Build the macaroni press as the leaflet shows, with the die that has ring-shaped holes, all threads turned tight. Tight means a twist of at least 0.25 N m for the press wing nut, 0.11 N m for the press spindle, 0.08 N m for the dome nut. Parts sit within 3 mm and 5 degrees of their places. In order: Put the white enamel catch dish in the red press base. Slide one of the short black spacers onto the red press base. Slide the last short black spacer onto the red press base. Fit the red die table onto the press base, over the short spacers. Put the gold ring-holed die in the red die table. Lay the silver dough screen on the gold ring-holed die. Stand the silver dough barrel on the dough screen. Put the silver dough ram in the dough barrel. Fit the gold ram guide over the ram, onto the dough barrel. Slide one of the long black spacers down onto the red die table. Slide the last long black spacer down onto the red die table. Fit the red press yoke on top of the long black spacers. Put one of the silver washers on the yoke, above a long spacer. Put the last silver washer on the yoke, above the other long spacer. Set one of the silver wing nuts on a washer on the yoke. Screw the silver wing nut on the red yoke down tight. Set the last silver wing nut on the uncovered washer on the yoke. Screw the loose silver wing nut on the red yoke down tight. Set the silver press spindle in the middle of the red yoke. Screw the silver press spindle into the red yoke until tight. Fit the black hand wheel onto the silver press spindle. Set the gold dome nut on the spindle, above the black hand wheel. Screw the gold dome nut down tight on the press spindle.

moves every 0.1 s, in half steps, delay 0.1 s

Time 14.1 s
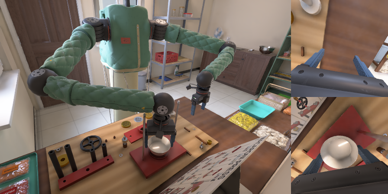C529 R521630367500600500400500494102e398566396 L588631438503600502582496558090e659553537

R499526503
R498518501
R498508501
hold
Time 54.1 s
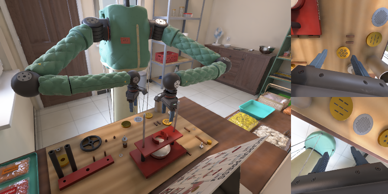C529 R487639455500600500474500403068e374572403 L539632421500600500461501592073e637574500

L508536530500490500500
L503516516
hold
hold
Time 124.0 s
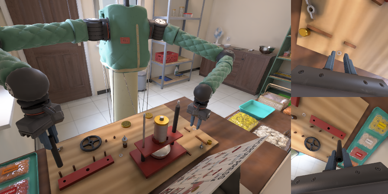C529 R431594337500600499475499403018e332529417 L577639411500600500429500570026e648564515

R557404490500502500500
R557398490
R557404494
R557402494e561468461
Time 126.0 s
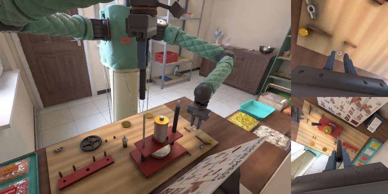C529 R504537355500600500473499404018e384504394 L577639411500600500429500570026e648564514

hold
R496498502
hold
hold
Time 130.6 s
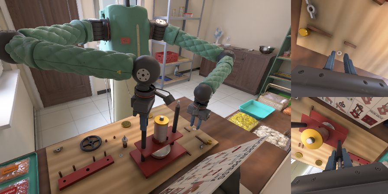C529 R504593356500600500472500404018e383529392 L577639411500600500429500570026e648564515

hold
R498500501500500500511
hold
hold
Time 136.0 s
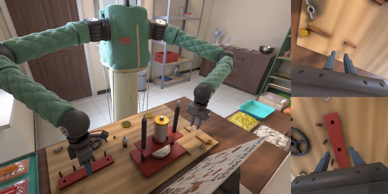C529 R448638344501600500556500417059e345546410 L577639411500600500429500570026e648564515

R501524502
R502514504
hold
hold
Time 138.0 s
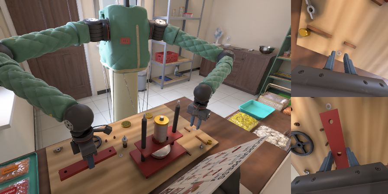C529 R455625347500600500556500417040e347541408 L577639411500600500429500570026e648564515

R558410519
R556410519
R557410521e545470474
R557408521
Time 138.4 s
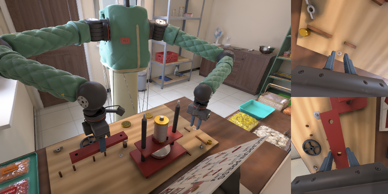C529 R467607350500600500557500418040e353535404 L577639411500600500429500570026e648564515

R557408521
R557408521
R557408521e550468475
R558412519 Le495500489
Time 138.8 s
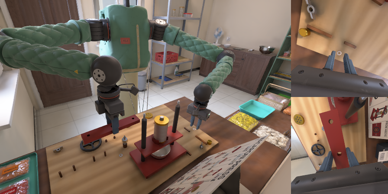C529 R479589354500600500557500418040e360528400 L577639411500600500429500570026e648565515

R561410521
R567414523
R573436527
R583446529
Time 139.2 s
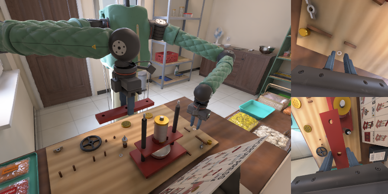C529 R493573358500600500556500417040e372521395 L577639411500600500429500570026e648564514

R592464533
R596478533
R594494534e594504479
R589504532e590502483
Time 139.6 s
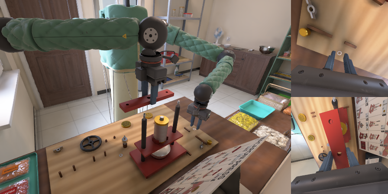C529 R513569365500600501556501417040e389519391 L577639411500600500429500570026e648563514

R561522524
R528532511
R506522504
hold
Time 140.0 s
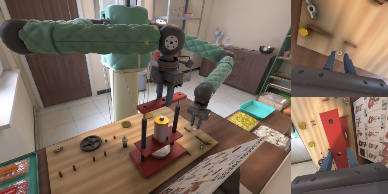C529 R522574368500600500557501417040e397521389 L577639411500600500429500570026e648564514

hold
hold
hold
hold
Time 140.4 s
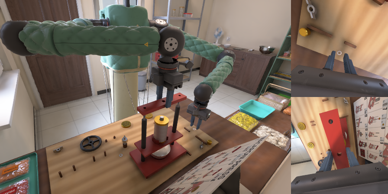C529 R522575368500600500557500418040e397521389 L577639412500600500429500570026e648564515

R496496502
R494496501
R494496501
hold
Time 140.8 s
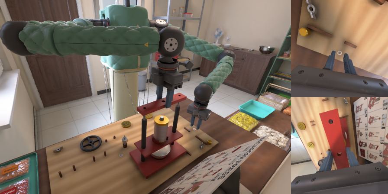C529 R522575368500600500557500418040e396521389 L577639411500600500429500570026e648564515

hold
R499506503500502500500
R499516503
R499518503
R498514501
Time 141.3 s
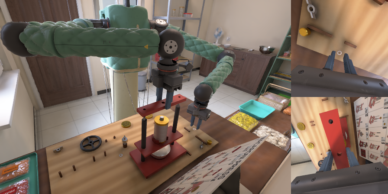C529 R522578368500600501556501417040e397523389 L577639411500600500429500570026e648564515

R498514501
R496512502
R496506502
hold
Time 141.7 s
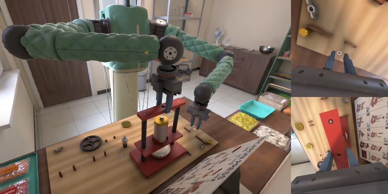C529 R522581368500600500556501417040e397525389 L577639411500600500429500570026e648564515

hold
hold
R497506504
R496516502
R496512502
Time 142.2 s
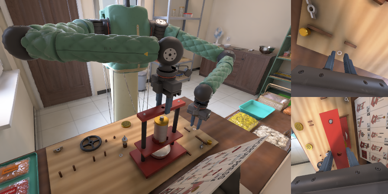C529 R522583368500600500556501417040e397526389 L577639411500600500429500570026e648564515

hold
hold
R498500501500500500510 L498508501
L498520501
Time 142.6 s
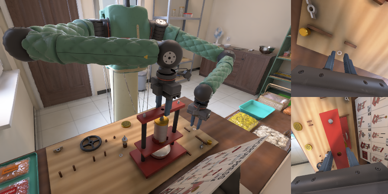C529 R522584368500600500556500417040e397526389 L577640411500600500429500570026e648564514

L496522502
L498516501
hold
L499502503
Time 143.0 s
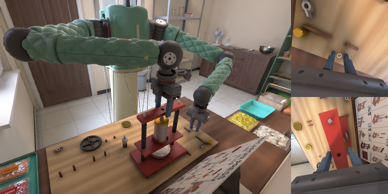C529 R522584368500600500556501417050e397527389 L577643411500600500429500570026e647566514

hold
L499502503500500500497
hold
hold
L499502503500500500497
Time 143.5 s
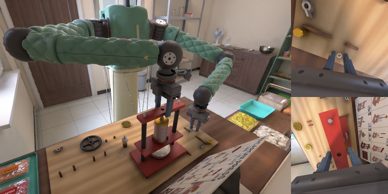C529 R522584368500600500556501417050e397527389 L577643411500600500429500570023e647566514

hold
L498502501500500500497
hold
L498502501500500500497
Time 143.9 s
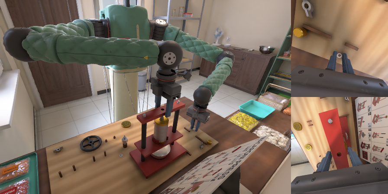C529 R522584368500600500556501417050e397527389 L577643411500600500429500570017e647566514

hold
L499502503500500500497
hold
hold
L498502501500500500496
L498502501500500500509
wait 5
R496472502e510490497 L499480503500500500508
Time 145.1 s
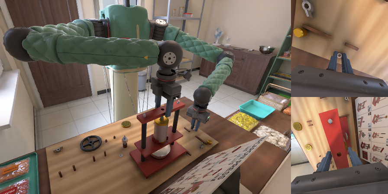C529 R522584368500600500556501417050e397527389 L577643411500600500429500570015e647566514

R494448501500500500497e506476499 L496454502e496498493
R477434502499502498500 L487424491500498500500e496480478
R452440501499502498497 L474410484500496500500e493470463
R420462495500504500500 L466402476499496498500e489468454
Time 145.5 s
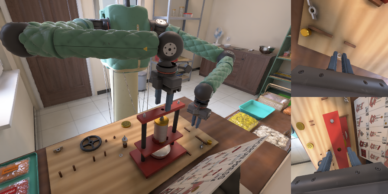C529 R519574368500600500555500417044e392520390 L576633410500600500428500570015e648561512

R396486493500508500497 L463402474500494500500e485470452
R387498493500508500500 L465404473500494500500e483472451
R387500493500508500497 L465402473500494500500
R393514494501508502500 L465402475500494500500
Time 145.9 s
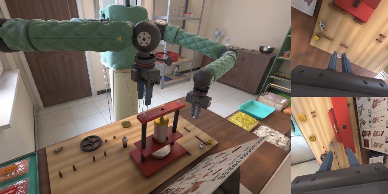C529 R498572366500600500551499414038e372520395 L569613404500600500425500567015e646554504

R403530496501508502497 L467400474500494500500
R428556497500506500500e447530519 L467404474500494500500
R454576498500504500497e470530512 L466406472500494500500
R478588500 L463408469500494500500e469462442
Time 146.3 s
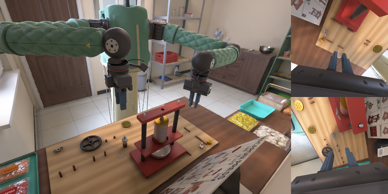C529 R480581365500600500547500412032e357525401 L562592399500600500422500563015e642546494

R493590504500502500500 L460414468
R501588502500502500500 L454424460500496500500
R500592504500502500497 L445442456500496500500
R502590504500502500500 L439458452500496500500
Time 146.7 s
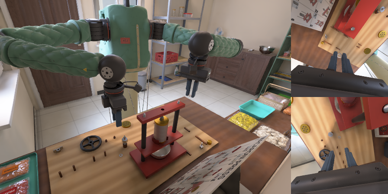C529 R478600364500600500545500411029e357534402 L552576390500600500420500560015e634539482

R501588502e522542494 L439472452
R502590504498502501500e522538494 L447486459
R502590504498502501497 L464494471498498501500
R502588504 L482498486
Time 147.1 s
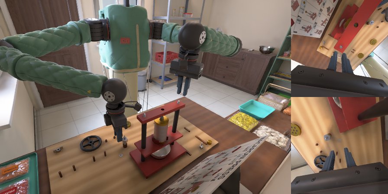C529 R478620365500600500544500410026e359542401 L540571380500600500419500559015e624537471

R502582504499502498500
R502566504
R501546502 L500496504
R499522503
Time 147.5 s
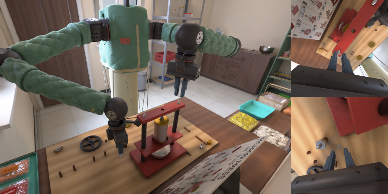C529 R478637364500600500543500410026e361549402 L539571379500600500419500559015e624537470

hold
hold
hold
hold
hold
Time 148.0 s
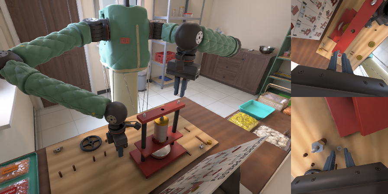C529 R478639365501600500543500410026e361549402 L538571379500600500419500559015e624537470

R504496503 L504498505
R506496504
Re516498492 L504496505
hold
hold
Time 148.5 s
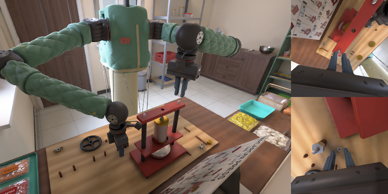C529 R478639365501600500543500410026e362548401 L539571379500600500419500559015e624538471

R499496503501502502500 L500512504
L502526504
L502530504e494514496
L504522503
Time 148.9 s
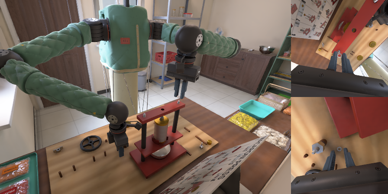C529 R478639365500600500542500409026e362548401 L539575379500600500419500559015e624540471

L502516504
L502514504
L501506502
hold
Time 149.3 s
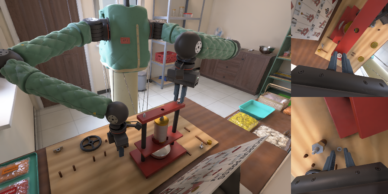C529 R478639365500600500542500409026e362548401 L539579379500600500419500559015e624541472

hold
hold
L502504504
L502512504
hold
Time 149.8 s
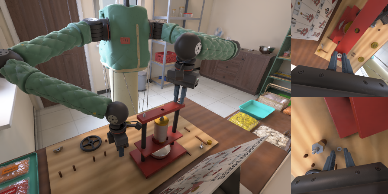C529 R478639365500600500542500409026e362548401 L539580379500600500419500559015e624542472

hold
R502510504 L501502502500500500511
R504520505
R504524503
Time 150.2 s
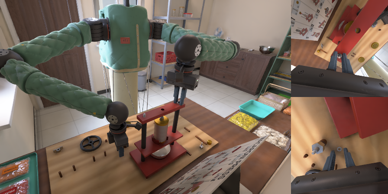C529 R478640365500600500542500409026e363549401 L539581379500600500419500559015e624542472

R503516501
R501510502
L500500504
hold
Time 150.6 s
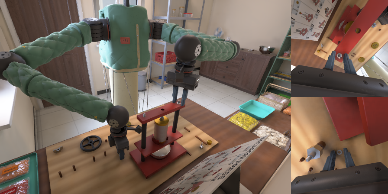C529 R479643365500600500542500409026e363551401 L539581379500600500419500559026e624542472

hold
R502502504500498500497
hold
R502502504500500500500
R500502504500500500497
